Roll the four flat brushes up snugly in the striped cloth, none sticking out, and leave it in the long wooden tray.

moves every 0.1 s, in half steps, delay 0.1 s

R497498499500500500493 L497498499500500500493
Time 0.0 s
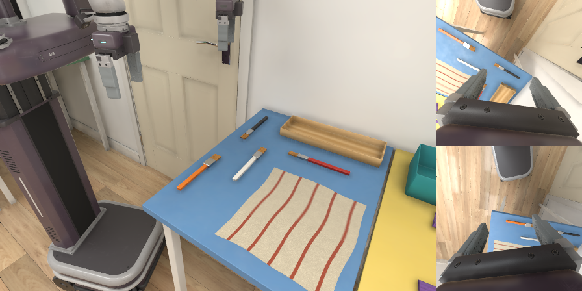C536 R446564395501600500523500597094e411446392 L506556462501600500524500597094e452457471

R499506481500488500500 L482508488500492500500
R499520455500470500490 L457524468500478500491
R498530432500456500500 L437536452500468500500
R498536416500446500491 L426544441501462502491
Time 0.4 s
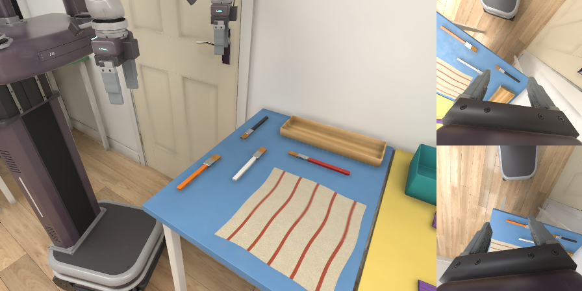C536 R446567388501600500508500600077e413447389 L501560458501600500513500599079e451456470

R499538412500442500500 L423546438501460502500
R499538414499442498490 L422546441500458500491
R499538414499442498500 L420548442500458500500
R499538414497442499491 L420548442500458500492
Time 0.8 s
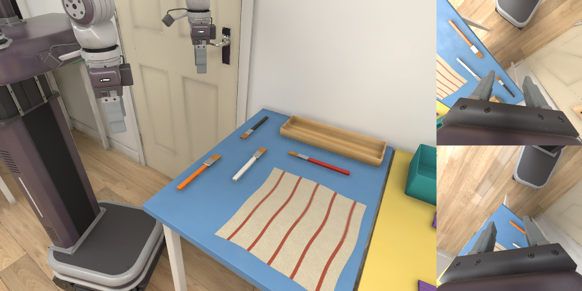C536 R446576369500600501465499594058e419453377 L484571445500600501482499598061e448456461

R501538413497442499500 L422548441498460501500
R501538413498444501491 L421548439498460501491
R499538414497444499500 L421548439500458500500
R500538416499442498490 L422548441500458500491
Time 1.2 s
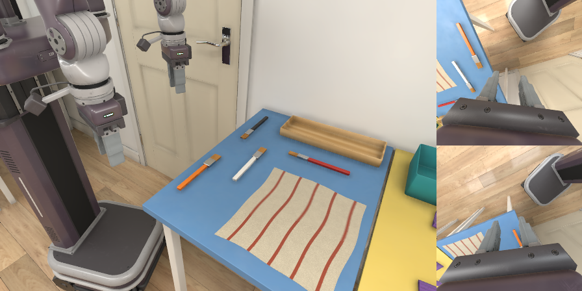C536 R446585350500600501429499571040e423462363 L467582431500600501452499588044e445461449

R501538413499442498500 L420548442497458499500
R500536416497442499494 L423548443497460499495
R500534420497446499500 L422550441498460501500
R502530430497454499500 L422550441498458501500
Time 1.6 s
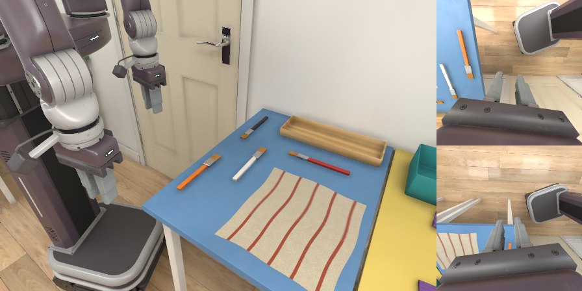C536 R447593331500600501406500534024e424471350 L450593418500600501427500569030e439468434

R501520454497468499500 L424548440498458501500
L422548441500458500500
R499498498 L422548441499460498500
L424548440497460499500
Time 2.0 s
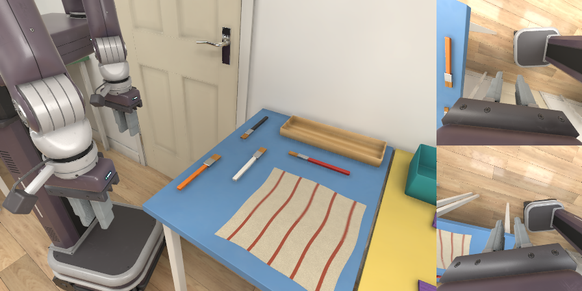C536 R447597322500600501401500515024e423477343 L433604405500600501409499542030e428478420

L428546445498462501500
L437540452498466501500
L459524467497478499500
R499498503 L484508487
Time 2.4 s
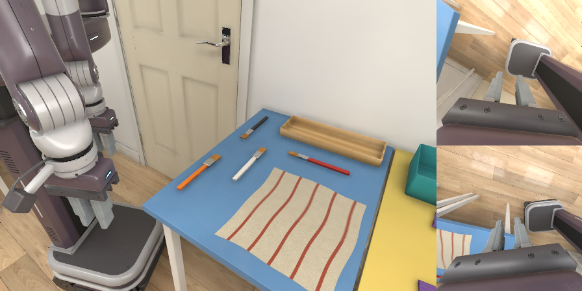C536 R447597322500600500401500516024e423477344 L418614394500600501401500517030e415488410

L497500497498498501500
hold
hold
hold
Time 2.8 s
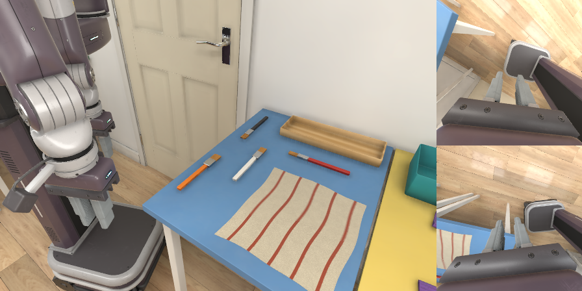C536 R447597323500600500401500516024e423477344 L417614393500600500401500515030e414489409

hold
hold
R497496503 L498498505
hold
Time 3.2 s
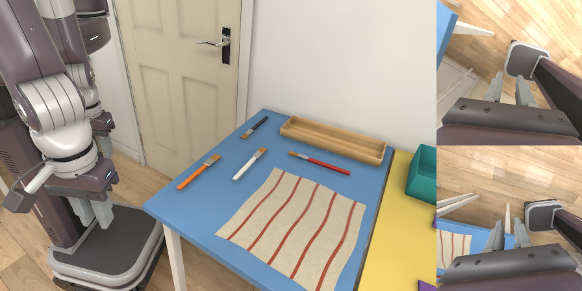C536 R447597322500600500401500516024e423477344 L417614393500600500401500515030e414489409

L499498503
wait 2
R499496503
B504504496
B512509489
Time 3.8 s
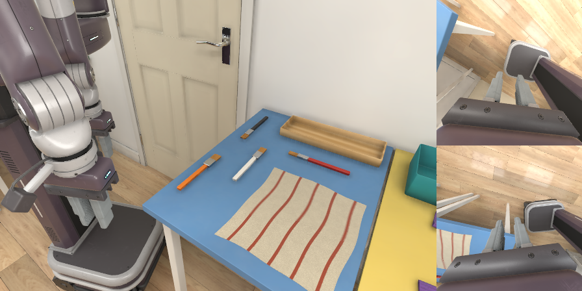C536 R447597323500600500401500516024e423477344 L417614393500600500401500515030e414489409

B520515482
B527521476
R506500504 B534527470
B540531464
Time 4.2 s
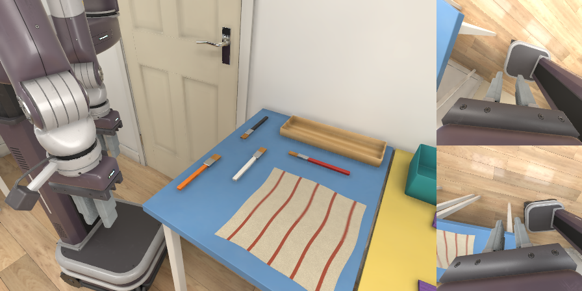C536 R449596323500600500402500521024e428477345 L424614395500600500402500520030e421489411

B544534459
B548537456
B552539454
B554540452
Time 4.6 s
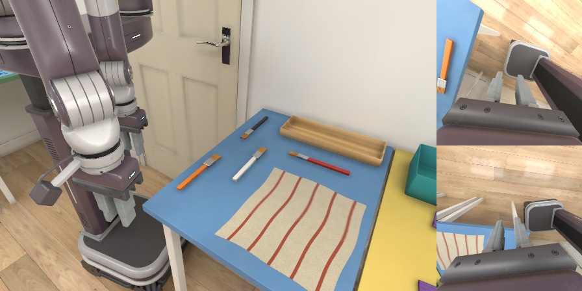C536 R458596324500600500405500532024e438477348 L441614398500600500405500532030e440489414

B553540452
B553540452
B552539454
B548536457
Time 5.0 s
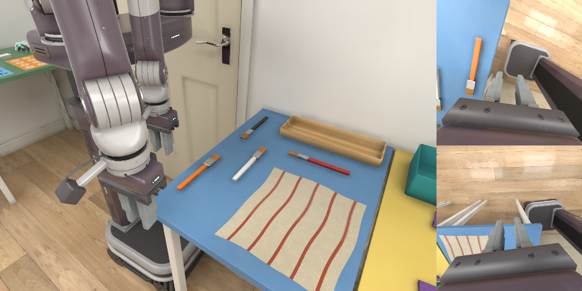C536 R467597322500600500411500546024e452477350 L462614399500600500411500545030e463489415

B543533460
B538529465
B532525471
B525520477
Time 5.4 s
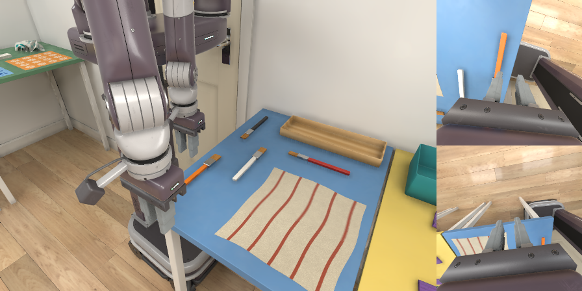C536 R475597320500600500418500557024e462477350 L479614397500600500417500556030e482489412

B518515483
R497498503 B511508490
hold
hold
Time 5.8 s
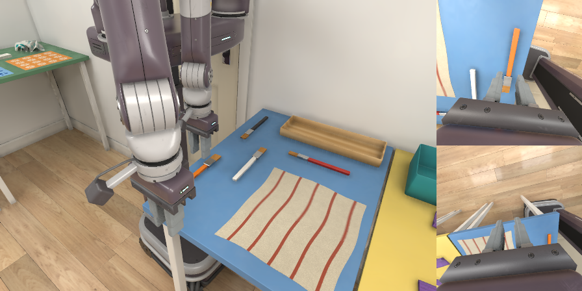C536 R479597319500600500421500561024e467477349 L487614395500600500420500560030e490489411

hold
hold
hold
hold
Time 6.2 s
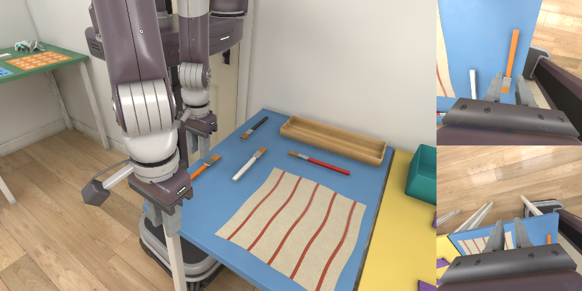C536 R478597319500600500421500561024e467477349 L486614395500600500420500560030e490489411

hold
hold
L500522504
L503548507500498500500
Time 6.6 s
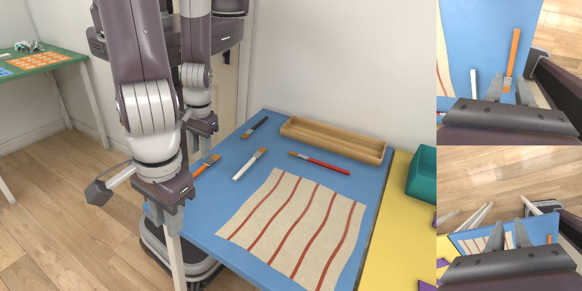C536 R478597319500600500421500561024e468477349 L486614395500600500420500560030e490489411

L503560507
L502556506
L500546504
L499532503
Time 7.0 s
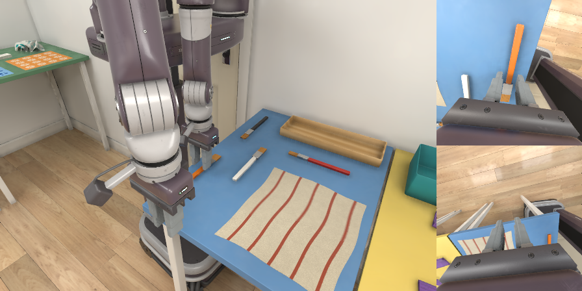C536 R478597319500600500421500561024e468477349 L487626396500600501420500560030e490501408

L499516503
hold
hold
hold
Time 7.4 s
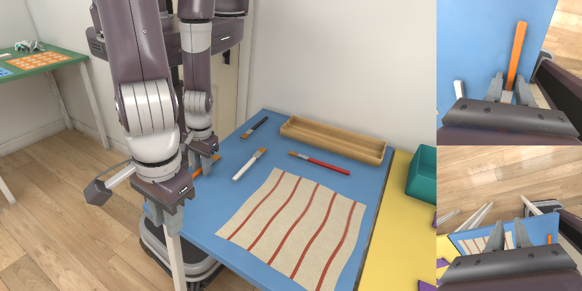C536 R478597319500600500421500561024e468477349 L486631396500600500420500560030e490505408

L501502502
L501504502
hold
hold
L499500503
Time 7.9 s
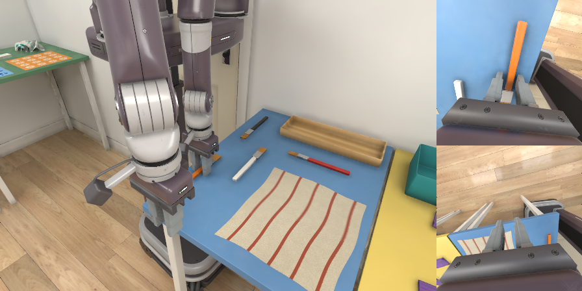C536 R478597319500600500421500561024e468477349 L486631396500600500420500560030e490505408

R501498502 L499496503500500500471
L501494502
hold
hold
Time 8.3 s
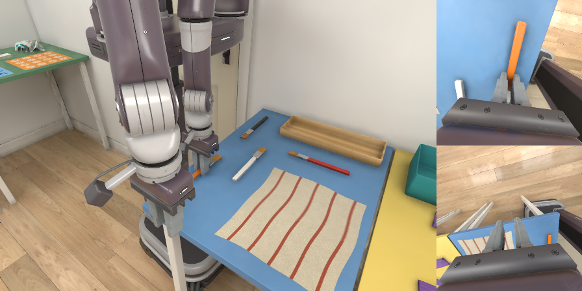C536 R478597319500600500421500561024e468477349 L487630396500600500420500560014e490505408

hold
L499498503
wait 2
L501464502
L507434497
L532436478
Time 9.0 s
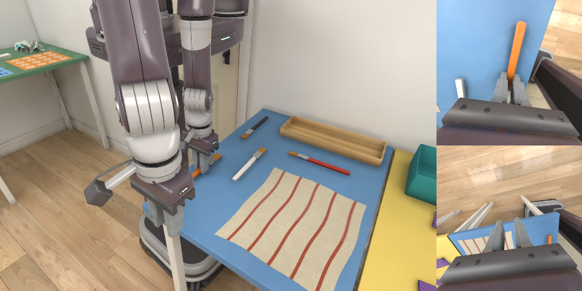C536 R478597319500600500421500561024e468477349 L486627396500600500420500560014e490502408

L558452461
L577474449
L582492443
L584498442
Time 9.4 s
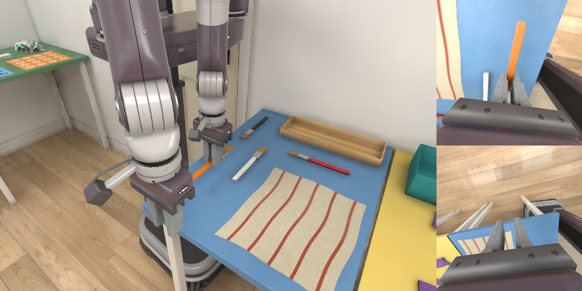C536 R478597319500600500421500561024e468477349 L498617388500600500420500560014e500493408

L585498444499502498500
L585498444
L586500441
L586500441
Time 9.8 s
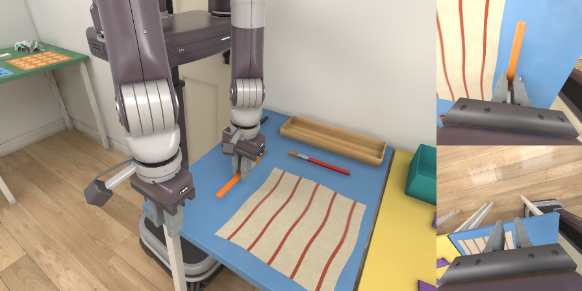C536 R478597319500600500421500561024e468477349 L516617375500600501420499560014e514498406

L584500442497502499500
L584500442
L582506443
L563530457
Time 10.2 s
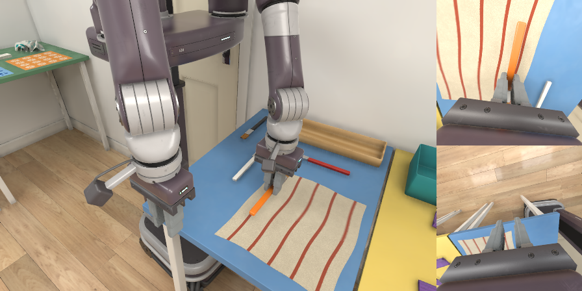C536 R478597319500600500421500561024e467477349 L535617361500600500421499561014e526508406

L543556472
L521558487
L506544498497500499510
L499524503497500499509
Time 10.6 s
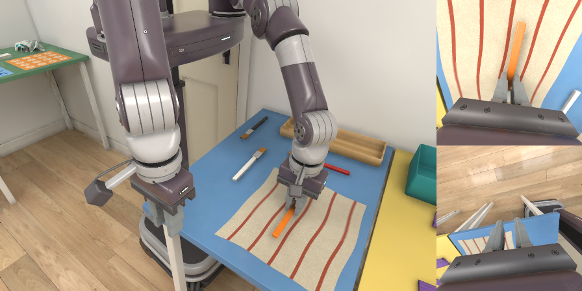C536 R478597319500600500421500561024e467477349 L546627354500600501421499561014e530529408

hold
hold
L499498503500500500500
hold
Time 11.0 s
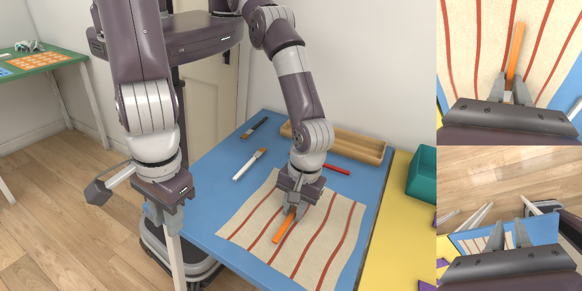C536 R478597319500600500421500561024e467477349 L545630354500600500421500561023e530533409

hold
hold
hold
L499460503
L499426509
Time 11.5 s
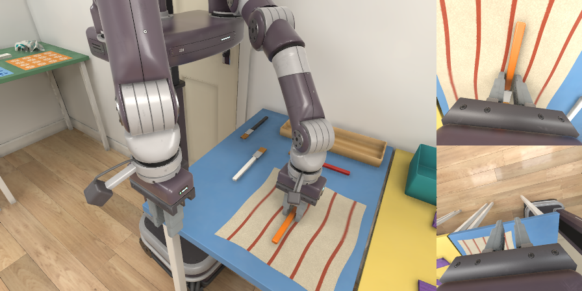C536 R478597319500600500421500561024e467477349 L545630354500600500421500561023e530534409

L497426540
L492446577
L489468601
L488490613503498501503
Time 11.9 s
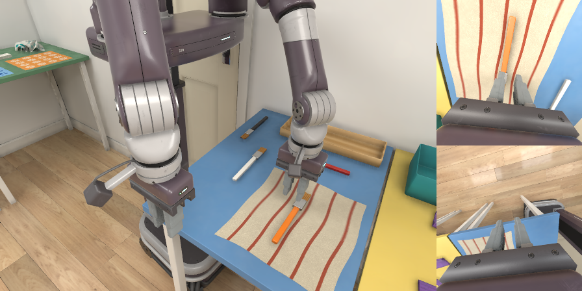C536 R478597319500600500421500561024e467477349 L545617361500600499421501561023e531508407

L487502617
L489504617
L488504615
L487504616500500500503
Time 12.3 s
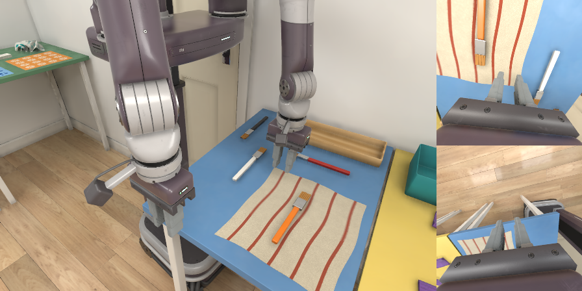C536 R478597319500600500421500561024e467477349 L543616386500600499420500560026e534495412

L488504615
L488504615
L488504613503500501500
L488504613
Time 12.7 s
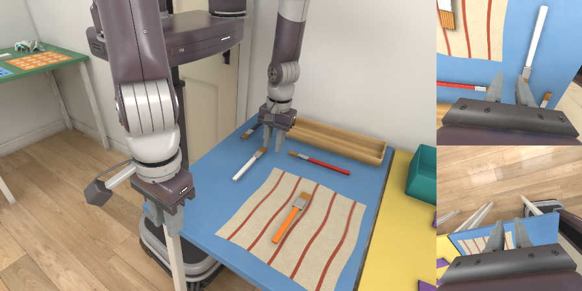C536 R478597319500600500421500561024e467477349 L540617410500600499420501560029e538491417

L488504615
Re501500502 L488504613e545520527
L488504613
L488504609
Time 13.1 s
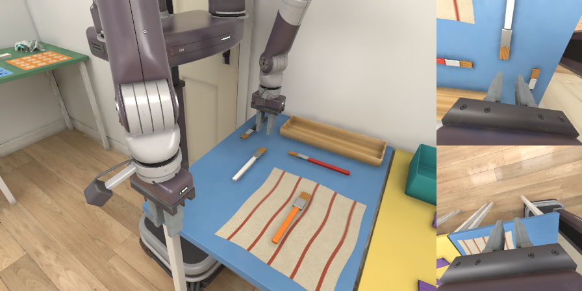C536 R478597319500600500421500561024e467477349 L538619435500600500420500560029e547494423

L488504598500498500500
L490502577
L495502545
L498500516
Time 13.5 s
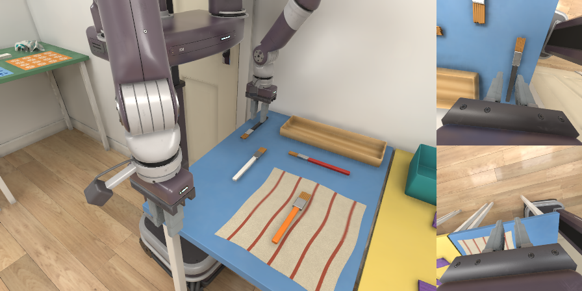C536 R478597319500600500421500561024e467477349 L536619456500600499420500560029e559500435

hold
hold
hold
L501500502
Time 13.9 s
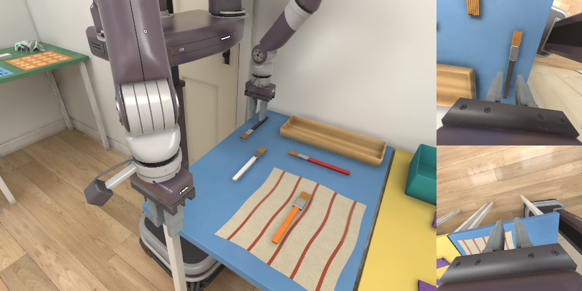C536 R478597319500600500421500561024e467477349 L536620457500600500420500560029e561501437

hold
L501500502
hold
hold
L494524502
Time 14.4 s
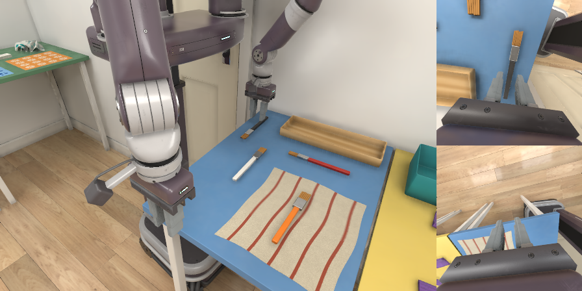C536 R478597319500600500421500561024e467477349 L536620457500600500420500560029e561501437

L493548503500498500500
L494548502
L498536501
L499520503
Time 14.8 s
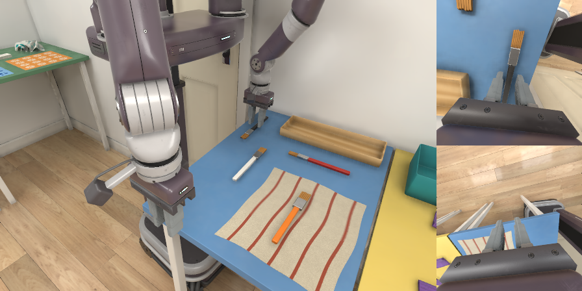C536 R478597319500600500421500561024e467477349 L535628457500600500419500559029e560510436

hold
hold
L498498501500500500472
hold
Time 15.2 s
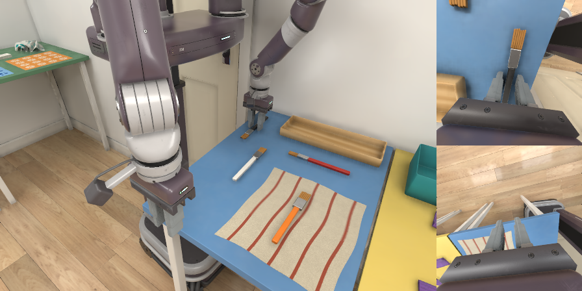C536 R478597319500600500421500561024e467477349 L535630458500600500419500559029e560513436

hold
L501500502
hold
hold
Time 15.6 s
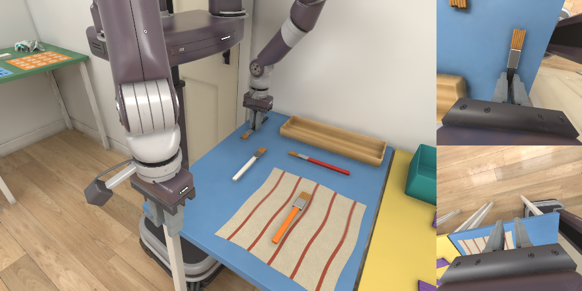C536 R478597319500600500421500561024e467477349 L535630457500600500419500559014e560512436

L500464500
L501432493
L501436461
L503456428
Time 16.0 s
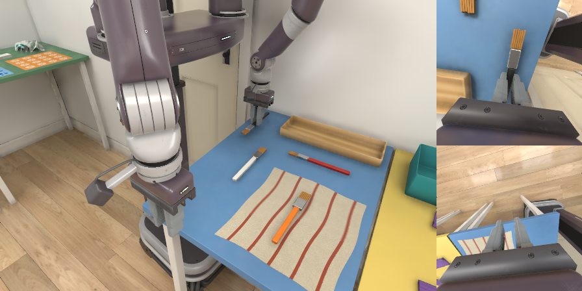C536 R478597319500600500421500561024e467477349 L535623457500600500419500559014e559505435

L504476403
L505492396500502500500
L507500396
L506500394
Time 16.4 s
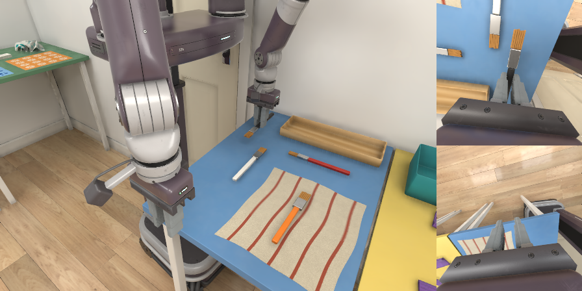C536 R478597319500600500421500561024e467477349 L536617437500600501420500559014e545493423

L506500394
L505500396
L506498394
L506498394498502501500
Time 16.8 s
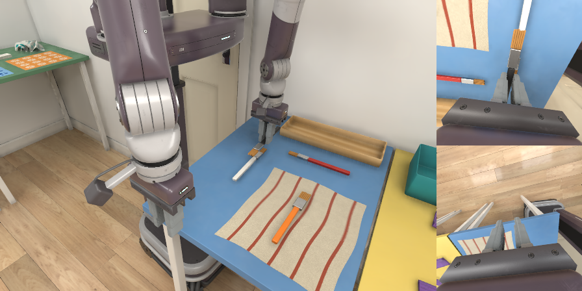C536 R478597319500600500421500561024e467477349 L537617413500600501420500560014e536491416

L507498396
L505498396
L505500396
L506500394
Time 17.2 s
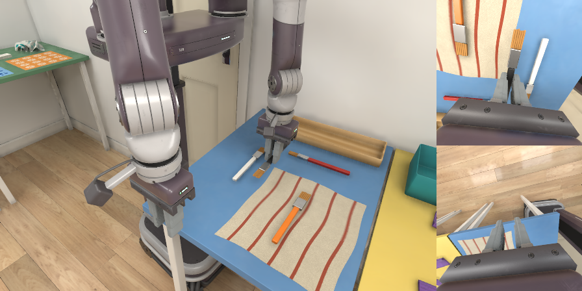C536 R478597319500600500421500561024e467477349 L538617390500600501420499560014e531494411

L505500394497502499500
L506504398
L504530420
L504556446
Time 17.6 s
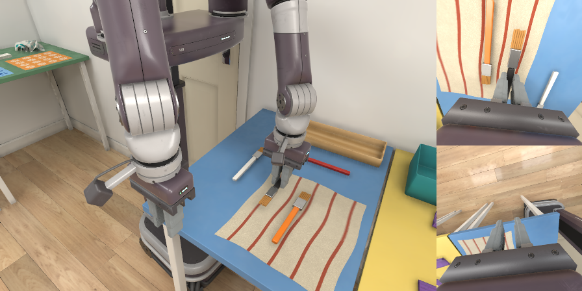C536 R478597319500600500421500561024e467477349 L539618366500600501421500561014e528505407

L503558475
L500546496497500499510
L499524503497500499509
L500506504498500501500
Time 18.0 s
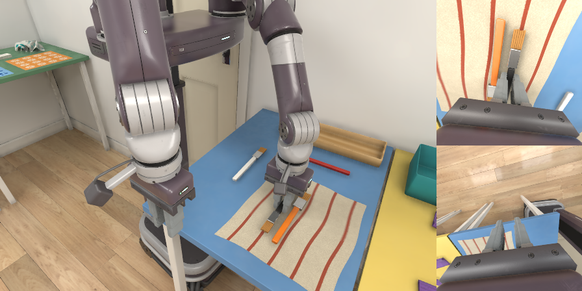C536 R478597319500600500421500561024e467477349 L539629358500600501421500561016e527523407

hold
hold
hold
hold
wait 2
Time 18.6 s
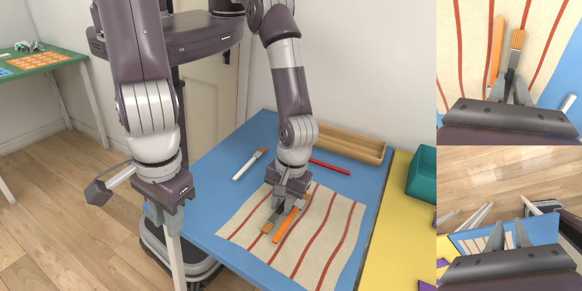C536 R478597319500600500421500561024e467477349 L539630358500600500421500561023e527524407

hold
L500464504
L497432508
L488428533
L478442563500498500504
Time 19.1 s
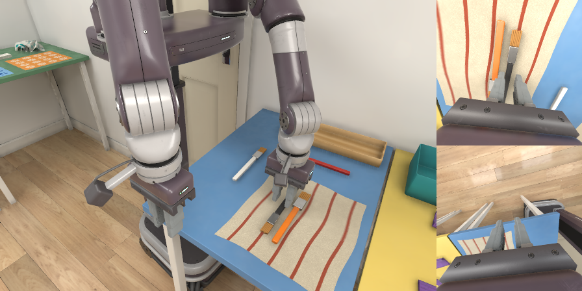C536 R478597319500600500421500561024e467477349 L539621360500600499421500561023e528516406

L472470585
L466494598502498499504
L465506600
L465508600503498501500
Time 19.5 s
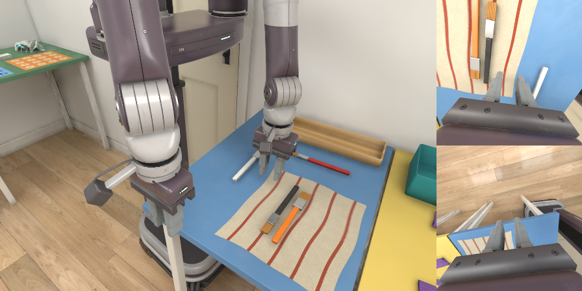C536 R478597319500600500421500561024e467477349 L532617378501600499420501560030e526498408

L465508600
L465508600501498502500
Re501502502 L470506586500498500500e492494501
L477506570
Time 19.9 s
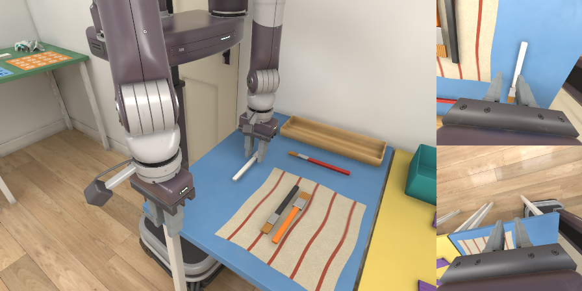C536 R478597319500600500421500561024e467477349 L525619399500600499419500559030e524493411

L488502539
L495500515
hold
hold
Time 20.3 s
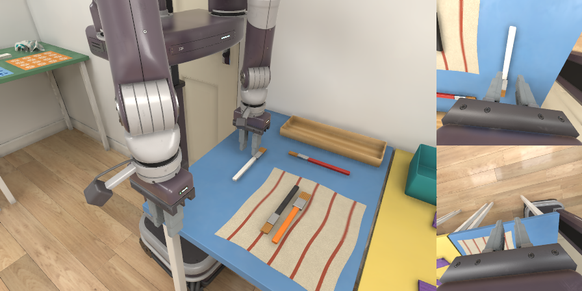C536 R478597319500600500421500561024e467477349 L523619406500600500419500558030e522493411

hold
L501498502
hold
L503500501
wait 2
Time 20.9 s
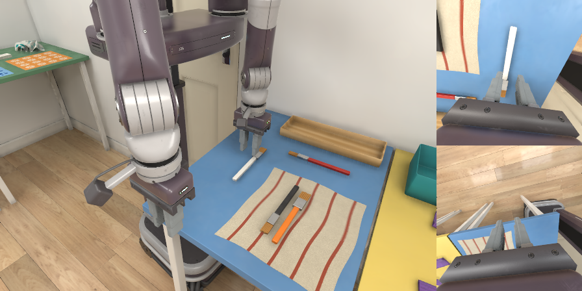C536 R478597319500600500421500561024e467477349 L523620406500600500419500558030e523493411

L499498503
hold
B502500500
B506502500
B508503500
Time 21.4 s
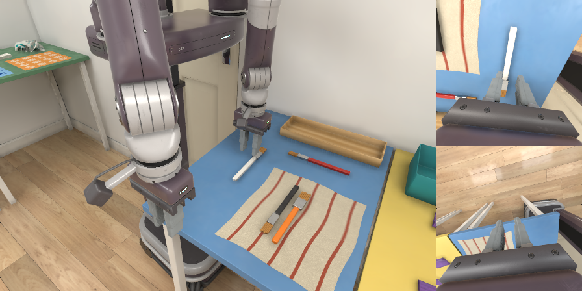C536 R478597319500600500421500561024e468477349 L523619406500600500419500558030e523493411

B506502500
hold
hold
hold
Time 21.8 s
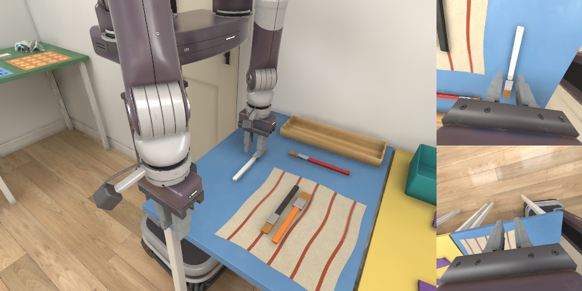C536 R481597318500600500421500561024e470477348 L526620405500600500419500558030e525493410

L494522496
L495548487
L496548491
L499538498
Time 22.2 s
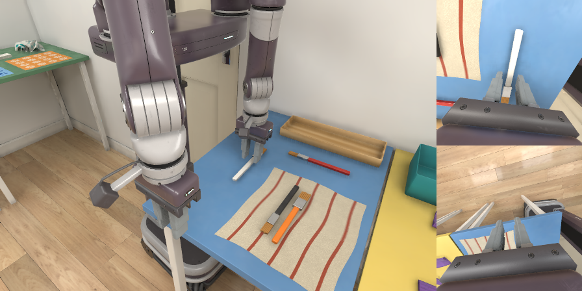C536 R481597318500600500421500561024e470477348 L524626403500600500419500558030e524498408

L499520503
hold
L499498503
R501498502 L501498502500498500470
